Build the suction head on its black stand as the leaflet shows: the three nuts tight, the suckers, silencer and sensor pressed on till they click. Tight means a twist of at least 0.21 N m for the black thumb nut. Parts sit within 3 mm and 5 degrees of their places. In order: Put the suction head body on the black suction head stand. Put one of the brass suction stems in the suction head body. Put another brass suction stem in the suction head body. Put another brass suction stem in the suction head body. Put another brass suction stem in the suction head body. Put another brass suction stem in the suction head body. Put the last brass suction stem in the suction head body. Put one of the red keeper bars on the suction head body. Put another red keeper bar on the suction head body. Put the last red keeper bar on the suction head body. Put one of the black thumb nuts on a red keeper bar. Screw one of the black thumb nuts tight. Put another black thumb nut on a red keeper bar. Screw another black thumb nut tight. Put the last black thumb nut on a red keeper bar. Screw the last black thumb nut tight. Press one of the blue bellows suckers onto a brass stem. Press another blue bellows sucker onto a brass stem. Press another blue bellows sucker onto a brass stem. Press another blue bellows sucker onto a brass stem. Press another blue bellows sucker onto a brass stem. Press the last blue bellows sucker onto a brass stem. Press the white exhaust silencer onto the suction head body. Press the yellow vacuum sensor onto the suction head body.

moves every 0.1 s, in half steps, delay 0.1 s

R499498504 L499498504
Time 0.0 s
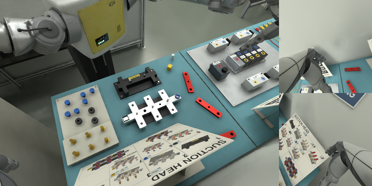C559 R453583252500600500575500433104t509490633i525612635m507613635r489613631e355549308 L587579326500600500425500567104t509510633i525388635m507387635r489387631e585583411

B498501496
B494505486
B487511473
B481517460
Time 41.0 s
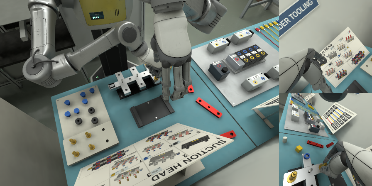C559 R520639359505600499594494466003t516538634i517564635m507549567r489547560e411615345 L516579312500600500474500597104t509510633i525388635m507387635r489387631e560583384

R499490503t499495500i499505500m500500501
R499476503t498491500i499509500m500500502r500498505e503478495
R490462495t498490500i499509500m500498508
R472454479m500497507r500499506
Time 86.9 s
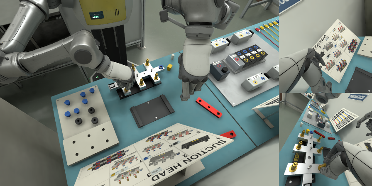C559 R487636343503600499600497492012t515531634i516570635m507548571r489545563e375606345 L537603318500600499508500600034t514484626i516416625m507453580r489457572e586598407

R462444474501500502500r500499506 L569574518501532502500t501498497e535550556
R440454456m499501504 L569572520500530500500e530542554
R424464446m500500502r500501503 L567572521500530500500t499500503i500502500r500500499
R417470442501500502500m500500502 L565572521500532500500t500496502i501506499m500500498r500500498
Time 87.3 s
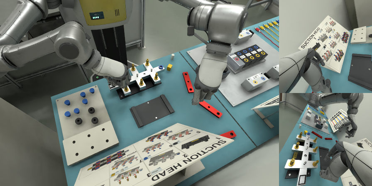C559 R478626336502600499600498492018t515527634i517575635m506547577r489543570e365599347 L553619322500600500532500595030t514482622i516418623m507453580r489457572e593607420

R417474442m500500502 L567572519500532500500t500499499i500499500m500501500r500499500
R421476443m500500502 L569574520500532500500m500500501r500500501
R427484448501500502500m500500502 L569574520500530500500t500501498m500500501r500500501
R438496457501500504500 L565574519500530500500
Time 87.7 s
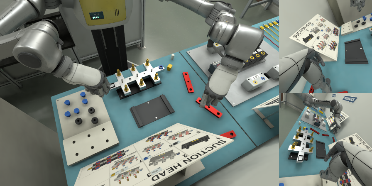C559 R461620323502600499600498492018t515527634i517575635m507547579r489544571e354595352 L568635325500600500554501584029t515481622i517418623m507453580r489456571e597613428

R457506470 L555570516499526498500
R479512486 L542562514499520498500
R493512498 L526546511502514499500
R499506503 L513530507
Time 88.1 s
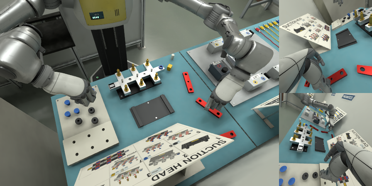C559 R453622318500600500600500492018t515527634i517575635m507547580r489544571e351595354 L579650328500600499568501574030t515481622i517418623m507453580r489457571e596618431

L501514502
L498504501
hold
hold
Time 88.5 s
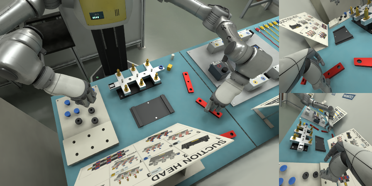C559 R453623318500600500600500492018t515527634i517575635m507547580r489544571e351595353 L580653329500600500569500573030t515481622i517418623m507453580r489457571e596618430

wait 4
L497496503
hold
L499496503
L499496503
hold
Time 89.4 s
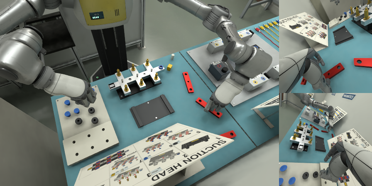C559 R453623318500600500600500492018t515527634i517575635m507547580r489544571e351595353 L579653329500600500569500573030t515481622i517418623m507453580r489457571e596618431

L499500503t500499500i500501500
L498510501t501495500i501504500
L499524498t501492500i501508500
L499530498t502490500i501510500
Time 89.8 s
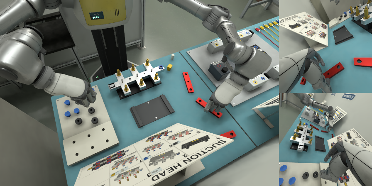C559 R453623318500600500600500492018t515527634i517575635m507547580r489544571e351595353 L579656328500600500569500573021t515475622i517424623m507453580r489457571e596620430

L500530500t502490500i501511500
L499522503497500499500t500499500i500501500
L499512503t500496499i501504499m500500499r500500498
Lt500496499i501504499m500500497r500500497
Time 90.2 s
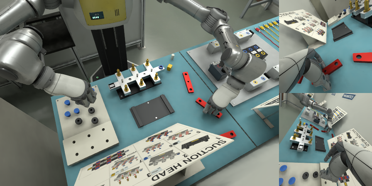C559 R453623318500600500600500492018t515527634i517575635m507547580r489544571e351595353 L580660328500600499569500573012t516470622i518430623m507453579r489457570e595622431

Lt500494499i500505499m500500496r500500497
Lt500494499i500506499r500500497
L499502503t500493498i501507498m500500497r500500497
Lt500492498i501507498m500500497r500500497
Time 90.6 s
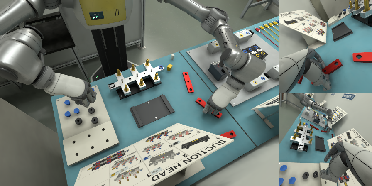C559 R453623318500600500600500492018t515527634i517575635m507547580r489544571e351595353 L580660328500600499569501573011t517469622i518431623m507453576r489456567e595622431

Lt500491498i501508498m500500497r500500497
L499500503t500491498i501509497m500500497r500499497
L499490503t501490498i502510497m500500497
L497478503t501489497i502511496m500500497r500499498
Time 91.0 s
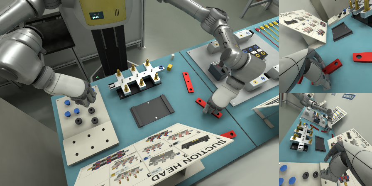C559 R453623318500600500600500492018t515527634i517575635m507547580r489544571e351595353 L580660328500600499569500573010t517468622i518431623m507453572r489456563e595622431

L484458501500502500500t501489497m500499497r500499498
L463446501500504500500t501489497
L438444503500506500500t501489497m500499498r500499498
L417452503500508500500t501489497r500499499
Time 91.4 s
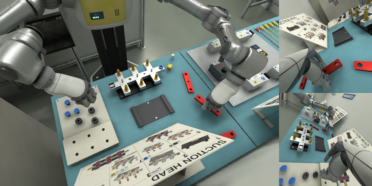C559 R453623318500600500600500492018t515527634i517575635m507547580r489544571e351595353 L570649328500600499571500570011t517468622i518431623m507452568r489454561e596619430

L404458503500510500500t501489497
L400466502500510500500t501489497
L400470502501510502500t501489497
L399470505501510502500t501489497
